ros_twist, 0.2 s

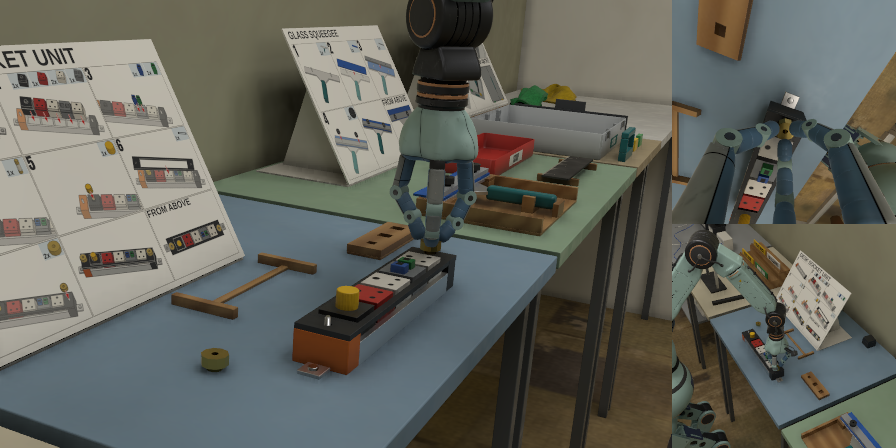R 360 -207 868, 0 -1 -100, -99 16 0, 15, tips 0 -15 146, 13 8 147, -13 9 147. Base. Camera 28 750 1145, 42 -87 -26, -89 -45 6

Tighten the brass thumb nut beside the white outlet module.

twist: {linear: {x: 0.000, y: 0.000, z: 0.000}, angular: {x: 0.03, y: -0.01, z: -0.70}}
gripper: {position: 0.017}
thumb: {thumb_x: 0.000, thumb_y: 0.000, thumb_z: 0.000}
index: {index_x: 0.000, index_y: 0.000, index_z: 0.000}
middle: {middle_x: 0.003, middle_y: -0.006, middle_z: -0.003}
cmd_vel: {linear: {x: 0.000, y: 0.000}, angular: {z: 0.00}}
